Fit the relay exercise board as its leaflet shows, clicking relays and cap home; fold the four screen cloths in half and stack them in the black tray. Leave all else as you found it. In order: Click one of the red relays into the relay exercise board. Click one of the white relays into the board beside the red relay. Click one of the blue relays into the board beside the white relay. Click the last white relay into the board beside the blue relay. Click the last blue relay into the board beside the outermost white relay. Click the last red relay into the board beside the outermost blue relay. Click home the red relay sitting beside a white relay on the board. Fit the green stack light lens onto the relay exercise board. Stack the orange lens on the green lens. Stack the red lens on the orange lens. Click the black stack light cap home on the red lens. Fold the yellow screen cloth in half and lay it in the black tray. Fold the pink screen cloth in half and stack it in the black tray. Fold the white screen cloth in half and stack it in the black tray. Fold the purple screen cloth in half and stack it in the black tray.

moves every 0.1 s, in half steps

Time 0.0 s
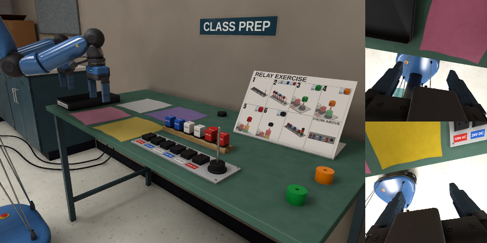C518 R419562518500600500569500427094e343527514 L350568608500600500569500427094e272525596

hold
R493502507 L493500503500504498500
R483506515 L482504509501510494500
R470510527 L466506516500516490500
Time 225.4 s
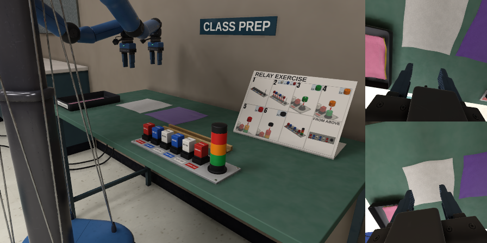C518 R461545681500600500572500430055e442491604 L426545645500600500571500430054e368498590

R500506500e500508500 L500506500e500506500
R498516501e500518500 L498518501e500518500
R496528501e500530500 L496530501e500530500
R498540501e500538500 L498538501e500538500
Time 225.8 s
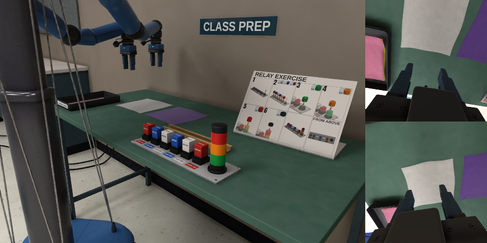C518 R461549681500600500572500430055e442495604 L426549645500600500571500430054e368502590

R500548500e500542500 L500546500e500544500
R502552499e500544500 L502552499e499544498
R502546499e500542500 L502548499e499542498
R500540500e500542500 L499540498e500542500
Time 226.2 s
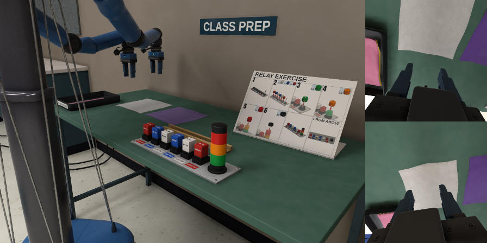C518 R462560681500600500572500430055e442504604 L426560645500600500571500430054e368512590

R499538498e500542500 L499538498e500542500
R499540498e500542500 L500540500e500540500
R500542500e500540500 L500542500e500540500
R500538500e500540500 L500538500e500540500
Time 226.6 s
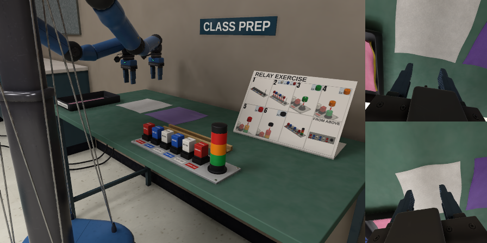C518 R461569681500600500572500430055e442513604 L426569645500600500571500430054e368521590

R500536500e500540500 L500538500e500540500
R500538500e500540500 L500538500e500540500
R500540500e500540500 L499540498e500542500
R499540498e500542500 L499540498e500542500
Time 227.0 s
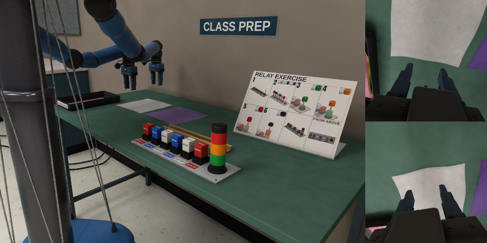C518 R462578681500600500572500430055e442522604 L426578645500600500571500430054e368530590

R499540498e500542500 L500540500e500540500
R500540500e500540500 L500540500e500540500
R500538500e500540500 L500538500e500540500
R500532500e500540500 L500532500e500540500
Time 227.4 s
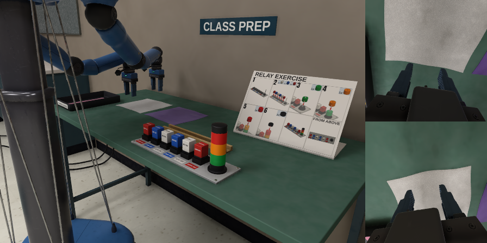C518 R462587681500600500572500430055e442531604 L426587645500600500571500430054e368539590

R500522500e500534500 L500520500e501534502
R500508500 L499508498
hold
hold
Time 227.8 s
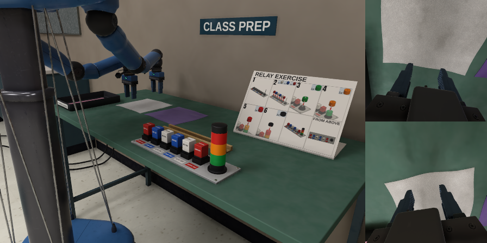C518 R462590681500600500572500430055e442536604 L426589645500600500571500430054e368543590

hold
hold
R499514498 L500514500
R500530497 L502530499
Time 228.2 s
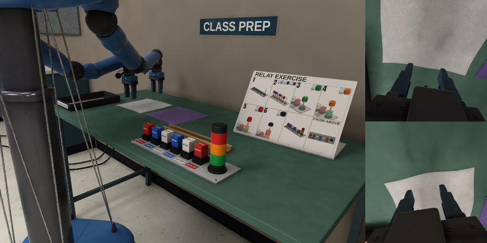C518 R461591681500600500572500430055e442536604 L426591645500600500571500430054e368543590

R502546496500502500500 L500546497
R501554494 L499554496
R501548494 L499550496
R500534497 L500534497
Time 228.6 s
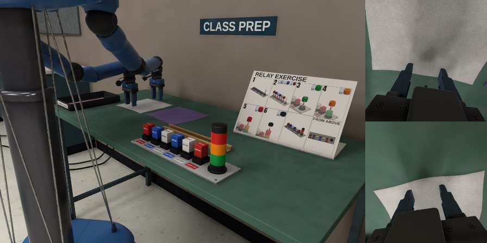C518 R462601680500600500571500430055e442537603 L426601644500600500571500430054e368544589

R502518499 L500516500
L500504500
hold
hold
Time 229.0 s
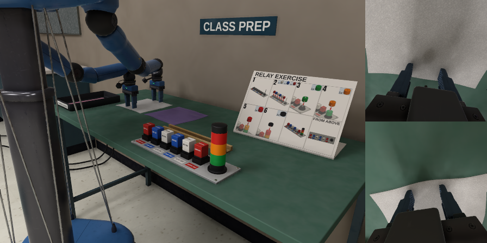C518 R462604680500600500571500430055e443537603 L426604644500600500571500430054e368545589

L500500500500502500500
hold
R497500500
hold
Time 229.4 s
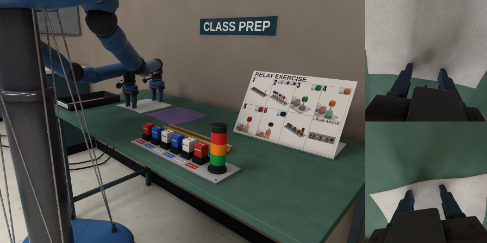C518 R462604680500600500571500430055e442537603 L426604644500600500571500429054e368545589

R497498500
hold
hold
hold
R502504499 L499502498
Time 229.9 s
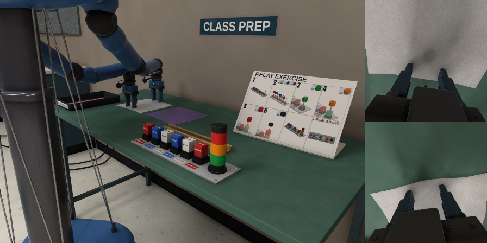C518 R461603680500600500571500430055e442537603 L426604644500600500571500429054e368545589

R503508498 L499506498500498500500
R503508500500502500500 L499508498
R501506502
R500502500500500500497 L500502500500500500497
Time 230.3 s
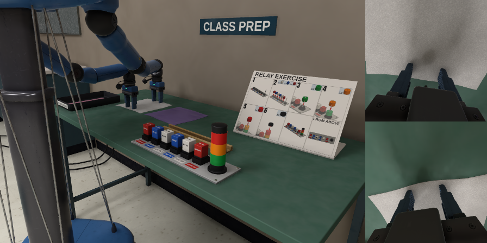C518 R462605680500600500570500429055e443536603 L426605644500600500571500430054e368545589

R500502500500500500509 L500502500500500500496
L500502500500500500509
hold
hold
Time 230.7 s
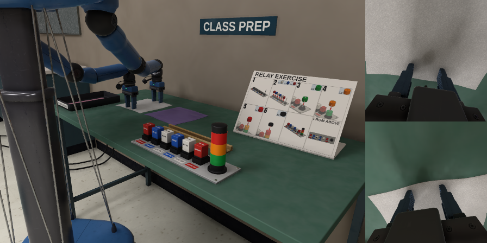C518 R462605680500600500570500429055e443536603 L426605644500600500571500430051e368545589

hold
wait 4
R500504500500500500490 L500502500500500500490
L500504500500500500490
L500504500500500500490
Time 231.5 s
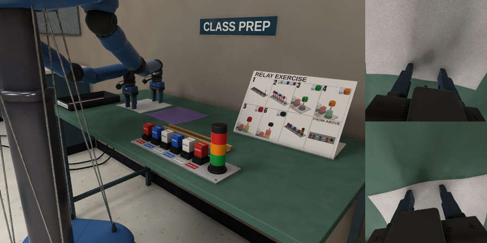C518 R462605680500600500570500429054e443536603 L426605644500600500571500430053e368545589

hold
hold
hold
R500504500500500500490 L500504500500500500490
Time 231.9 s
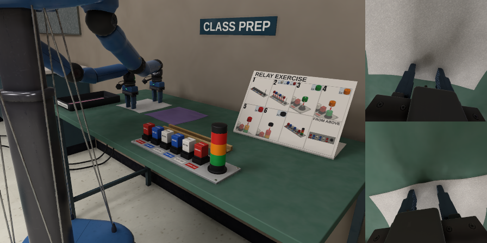C518 R462605680500600500570500429045e442536603 L426605644500600500571500430044e368545589

R500504500500500500490 L500504500500500500490
L500504500500500500490
hold
hold
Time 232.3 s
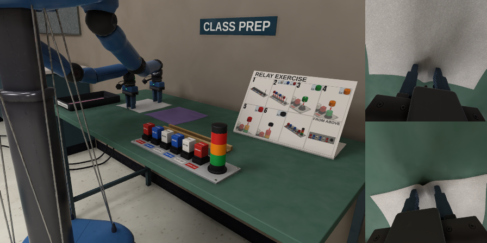C518 R462605680500600500570500429035e442536603 L426605644500600500571500430034e367545589

hold
R500506500498500501490 L500506500500500500490
R500506500498500501490 L500506500500500500490
R500506500500498500490 L500506500500502500490
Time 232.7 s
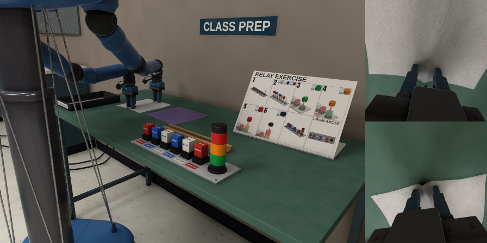C518 R462605680500600500571500429026e443536604 L426605644500600500571500430034e367545589

hold
hold
hold
R500506500500500500490 L500506500498500501490
R500506500500500500490 L500504500498500501490
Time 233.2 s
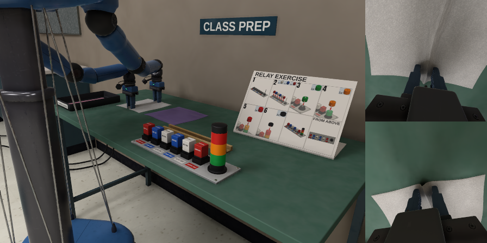C518 R462605680500600500571500429026e442536603 L426605644500600500571500429025e368545589

R500504500498500501490 L498504501500500500490
L498504501500500500494
L500504500500500500503
hold
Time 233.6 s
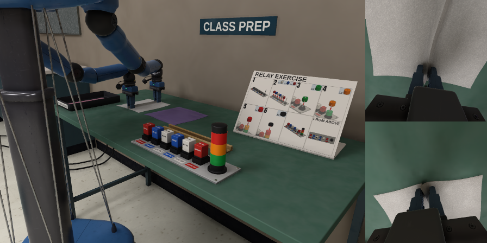C518 R462605680500600500571500429016e443536604 L426605644500600500571500429018e368545589

R500504500500500500492 L500504500500500500491
R500504500500500500492
R500504500500500500503
hold
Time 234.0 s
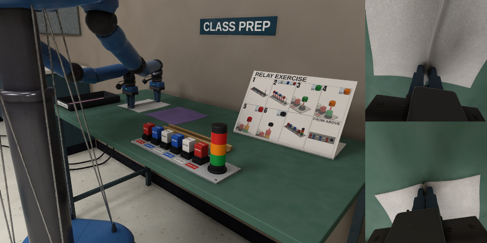C518 R462605680500600500571500429007e442536603 L426605644500600500571500429008e368545589

hold
hold
R502504499498500501495 L500504500500500500495
hold
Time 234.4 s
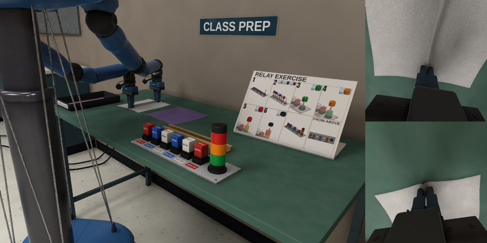C518 R462605680500600500571500429009e443536604 L426605644500600500571500429002e368545589

R500502500500500500500 L498502501
hold
hold
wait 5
R502500499 L498500501
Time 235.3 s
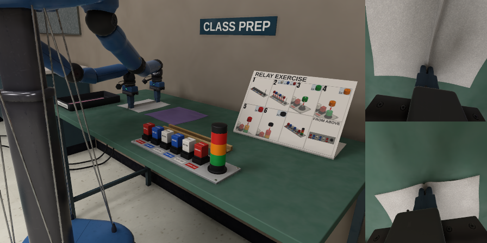C518 R462605680500600500571500429003e442536603 L426605644500600500571500429002e367545589

R502492499e500492500 L498492501e500488500
R500478500e500476500 L500478500e501474502
R500464500e500464500 L502464499e501462502
R499456498e500460500 L500456497e500458500
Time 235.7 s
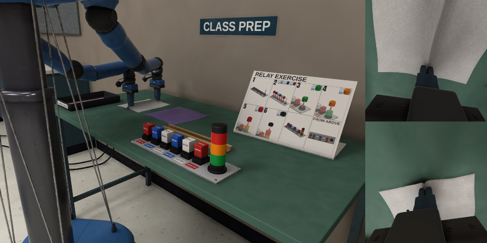C518 R462601680500600500571500429003e443532603 L426600644500600500571500429002e367540589

R499448498e499460498 L499448498e500456500
R499446498e499460498 L500446500e500456500
R500454500e500458500 L500452500e501456502
R500460500e500458500 L500458500e500458500
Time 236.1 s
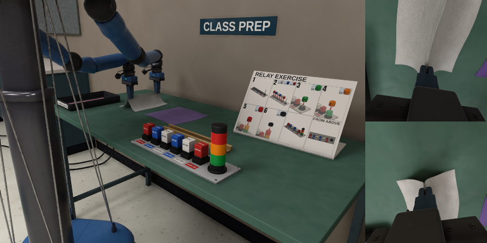C518 R462589680500600500571500429003e442523603 L426589644500600500571500429002e367531589

R500458500e500458500 L500460500e500458500
R500458500e500458500 L500458500e500458500
R499458498e500458500 L500458500e500458500
R499458498e500460500 L499458498e500458500
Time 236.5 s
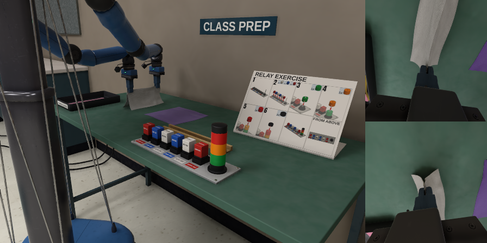C518 R462580680500600500571500429003e442513603 L426580644500600500571500429002e367522589

R500458500e500458500 L499458498e500458500
R500458500e500458500 L500458500e500458500
R500460500e500460500 L500460500e501458502
R500460500e500460500 L500460500e500460500
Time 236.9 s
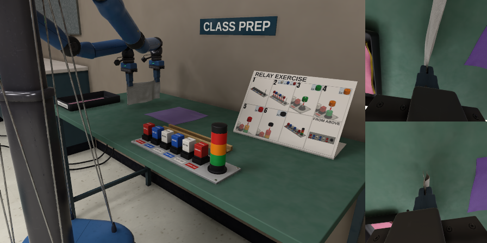C518 R462571680500600500571500429003e442504603 L426571644500600500571500429002e367512589

R499460498e500460500 L500460500e500460500
R499458498e500460500 L499460498e500458500
R499464498e500456500 L499462498e500458500
R500472500e501458502 L499472498e500460500
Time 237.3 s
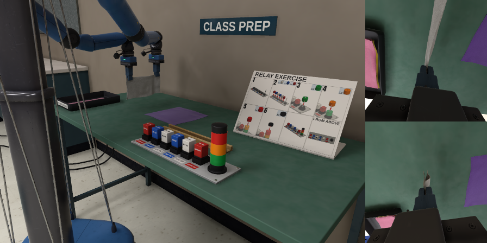C518 R462563680500600500571500429003e442495603 L426562644500600500571500429002e367503589

R500484500e501476502 L500486500e501476502
hold
hold
hold
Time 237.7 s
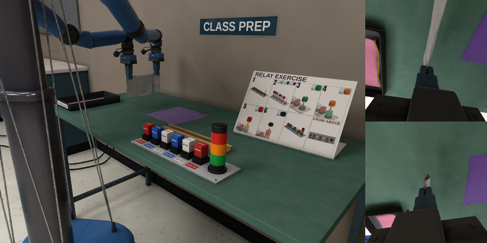C518 R462561680500600500571500429003e442492603 L426561644500600500571500429002e367500589

hold
hold
hold
hold
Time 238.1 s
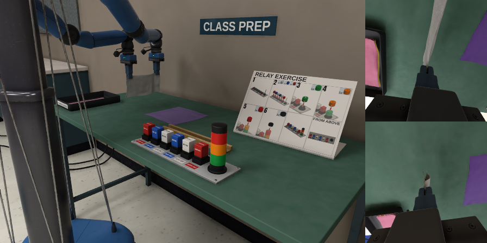C518 R462561680500600500571500429003e442492603 L426561644500600500571500429002e368500589

hold
hold
hold
R489500499 L488498497
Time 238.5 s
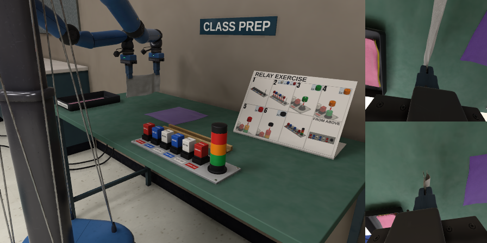C518 R462561680500600500571500429003e442492603 L426560644500600500571500429002e368500589

R473500498501500502500 L472498497501500502500
R456500496502500503500 L455502497502500503500
R445498498505502503500 L445502498504500505500
R442500497 L440502499504500505500
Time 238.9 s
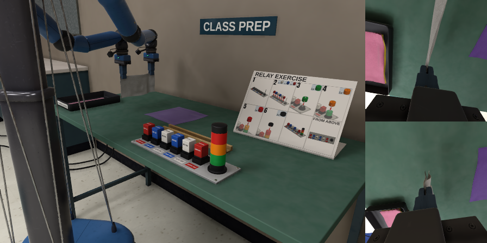C518 R452561680498600503570503429003e438497600 L416561643498600502571503429002e362507586

R442500497502500503500 L442500497502500503500
R442502497504500505500 L442502497502500503500
R442502497504500505500 L442502497504502505500
R445500498504500505500 L442502497504502505500
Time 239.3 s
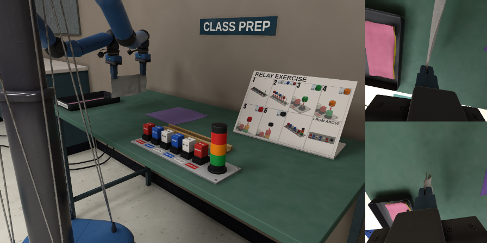C518 R439561679495600505570507429003e433502597 L403561643496600505570507429002e353515582

R443500496504500505500 L442502497504500505500
R442502497504502505500 L440502499504500505500
R442502497502502503500 L440502499504500505500
R442500497502500503500 L442502497
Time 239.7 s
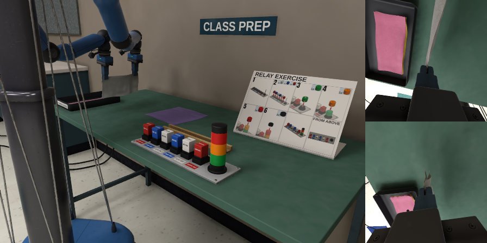C518 R426562679493599507569510429003e428505595 L390562643493599508570510429002e346520578

R442500497505500503500 L442502497504502505500
R443502496505500503500 L442500497504502505500
R443502496504500505500 L442500497504500505500
R443500499504502505500 L442502497504500505500
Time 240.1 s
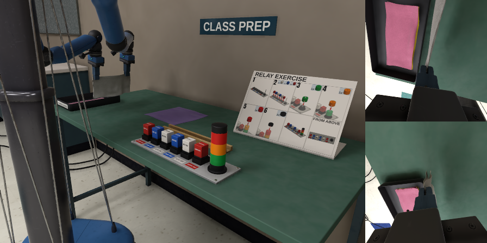C518 R414562678490599510569514429003e423508592 L377562642490599510569514429002e339524573

R442500497504502505500 L440502499504500505500
R442500497504500505500 L442502497504500505500
R442502497 L442502497
R442500497504500502500 L442502497504502505500
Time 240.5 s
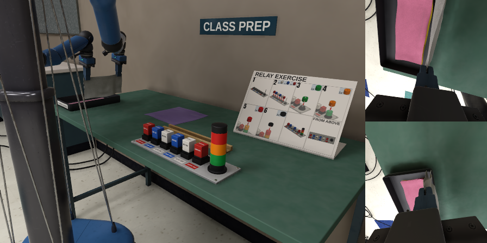C518 R401563678488598513568518429003e418509591 L364563642488598513568518429002e333527569

R445500498505502503500 L443500499
R456500496 L454500500502500503500
R470500498502500503500 L469500499502500503500
R484500500 L484500500
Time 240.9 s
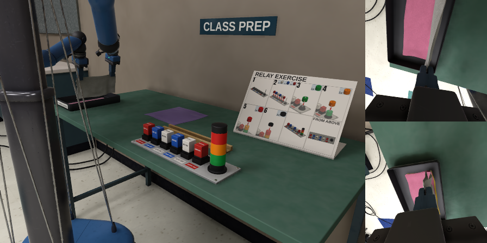C518 R392563677486598515567521429003e414509590 L355563642486598515567520429002e329529565

hold
hold
hold
hold
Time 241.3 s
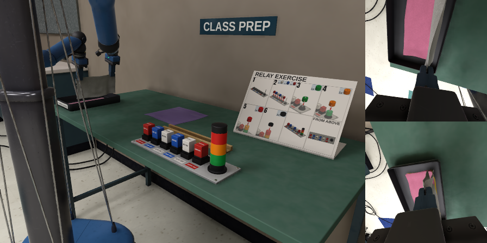C518 R392563677486598515567521429003e414509590 L355563642486598515567521429002e329529565

B503505500
B509515500
B516528500
B521538500
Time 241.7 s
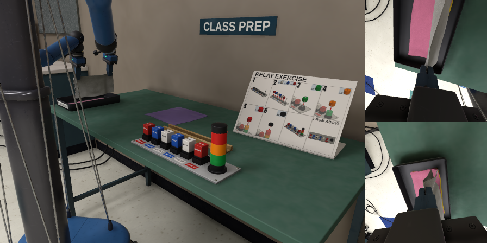C518 R385562682485598516567522429003e408509594 L348562646485598515567522429002e323529569

B525544500
B525543500
L497500500 B521537500
B514526500
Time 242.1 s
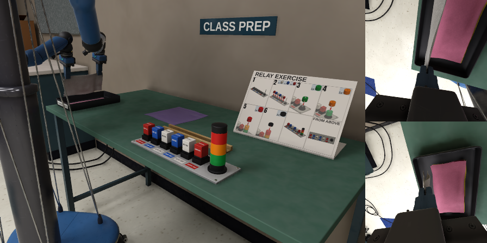C518 R366564696486598515567520429003e391509606 L329564660486598514568520429002e306529581

B507512500
hold
hold
hold
